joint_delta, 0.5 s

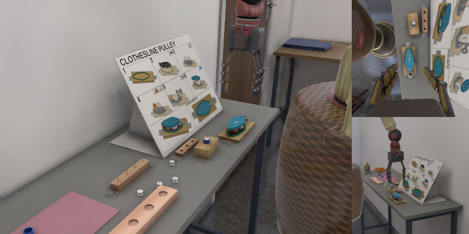R joints 5 -2 44 113 3 23 -120, 422 -26 922, 3 2 -100, 93 37 3, 81. Torso joints 264. Camera -269 751 1264, 73 -57 -39, -61 -79 0

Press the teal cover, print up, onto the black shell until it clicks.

R501499498500500505500500
